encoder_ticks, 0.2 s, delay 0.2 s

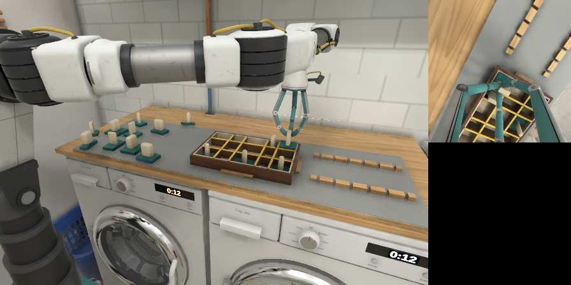R joints 99 71 -94 60 -92 95 -11, 536 -603 94, -4 -3 -100, -100 -1 4, 8, tips 0 -8 198, 9 4 199, -12 6 198. Torso joints 339. Base. Camera -274 -678 427, 83 36 -43, 39 -92 -2
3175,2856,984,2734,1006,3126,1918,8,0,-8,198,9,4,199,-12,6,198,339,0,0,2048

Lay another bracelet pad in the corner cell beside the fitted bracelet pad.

3159,2858,982,2735,1010,3109,1920,0,0,-5,197,-5,1,194,-1,1,194,339,0,0,2048
